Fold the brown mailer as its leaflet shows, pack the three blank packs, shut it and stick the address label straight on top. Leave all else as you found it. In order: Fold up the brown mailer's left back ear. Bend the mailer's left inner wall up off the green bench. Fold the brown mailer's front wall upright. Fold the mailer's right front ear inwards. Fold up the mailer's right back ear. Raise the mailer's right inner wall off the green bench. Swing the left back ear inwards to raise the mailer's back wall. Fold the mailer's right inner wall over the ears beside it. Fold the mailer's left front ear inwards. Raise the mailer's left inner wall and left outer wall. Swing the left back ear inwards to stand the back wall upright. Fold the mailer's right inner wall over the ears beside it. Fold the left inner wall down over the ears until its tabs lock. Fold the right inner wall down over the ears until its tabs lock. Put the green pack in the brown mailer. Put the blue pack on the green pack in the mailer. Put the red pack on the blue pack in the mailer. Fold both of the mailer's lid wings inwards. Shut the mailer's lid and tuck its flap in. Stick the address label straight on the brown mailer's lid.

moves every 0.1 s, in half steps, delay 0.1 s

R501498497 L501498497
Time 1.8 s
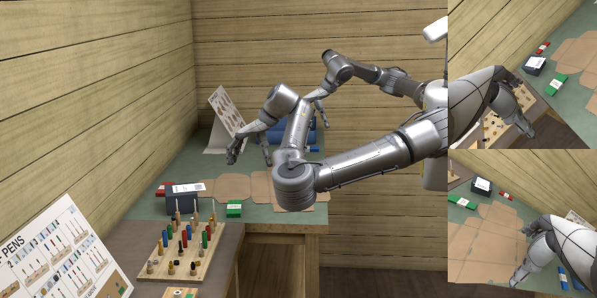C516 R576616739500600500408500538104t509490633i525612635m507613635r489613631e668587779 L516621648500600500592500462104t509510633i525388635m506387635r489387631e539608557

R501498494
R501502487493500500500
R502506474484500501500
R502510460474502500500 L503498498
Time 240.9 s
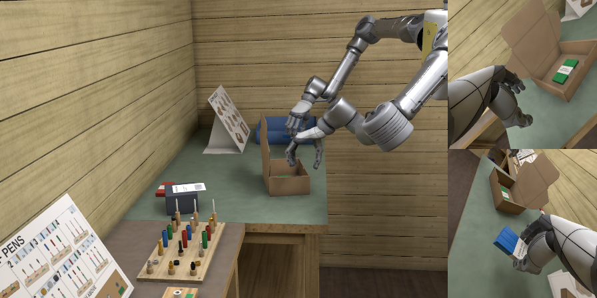C516 R574646821483598506432493427043t514521634i525580635m506581635r488577631e661540852 L564638691492600504592509462061t512488634i525411635m507410635r489410631e604584591

R461494399497536499500t501524494i499486497
R459494400498538501500t501525494
R461494401498538501500t501525494
R461494399498538501500t501525494
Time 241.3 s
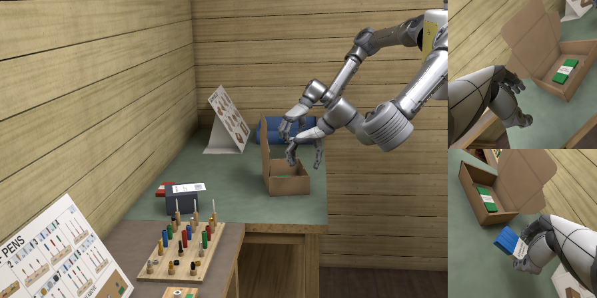C516 R566646801488599509414494449043t514521634i525580635m506581635r488576631e659554850 L564638691492600504592509462061t512488634i525411635m507410635r489410631e604584591

R463494399500538500500t501525494
R468496397500534500500t501524494
R476496394502530499500t500524494
R486496392504524500500t500524494e429556430
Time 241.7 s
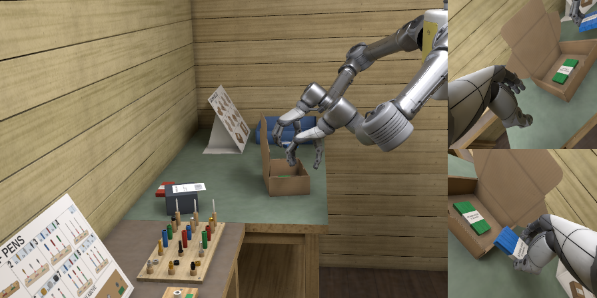C516 R558645780491599511404494474043t514521634i525580635m506581635r488577631e647569840 L564638691492600504592509462061t512488634i525411635m507410635r489410631e604584591

R495496387509520501500t500525494e427550423
R500498385509516501500t500525494e428548414
R501502387509514501500t500524494r500496499e432546408
R496516401508512499500t500523495i498484497m500495499e443544408
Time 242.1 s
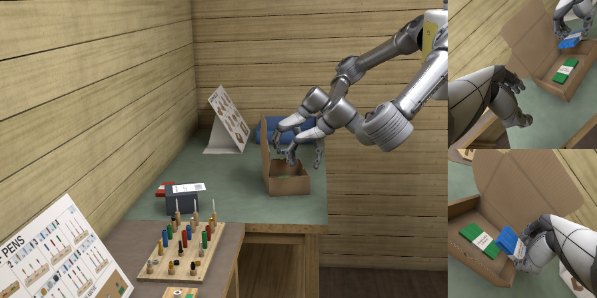C516 R556645757493598516401495490041t514522634i525581635m506579635r488575631e633580825 L564638691492600504592509462061t512488634i525411635m507410635r489410631e604584591

R492530422506510500500t500523495i498485497e459540417
R495524457t500522495r500501500
Rt500521495
R504498500500500500500t499520495
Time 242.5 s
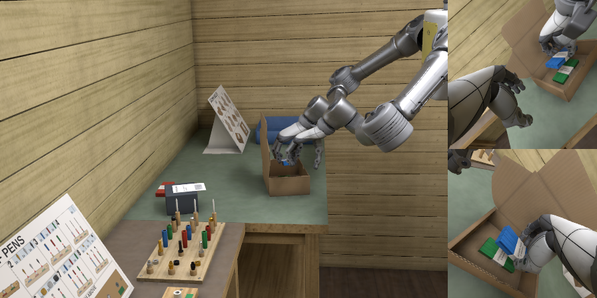C516 R554649741495598521400496497041t514523634i525581636m506579635r488573631e624588809 L563638691492600504592509462061t512488634i525411635m507410635r489410631e604584591

Rt499520495m501495499r500499500
R502498499t499520495i499485497
R500502500t499520495
R496524501t499520496r500501500
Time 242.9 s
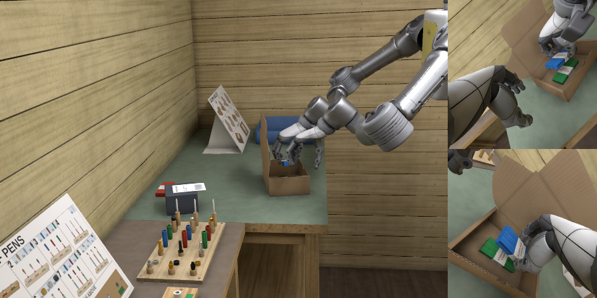C516 R554649741495598521400496497041t514523634i525581636m506579635r488573631e624588809 L564638691492600504592509462061t512488634i525411635m507410635r489410631e604584591

R492548503t499519496
R496560501t499519496
R501560502t499519495i498486497r500499500e508524482
R504548500t499519496m500496499e506518487
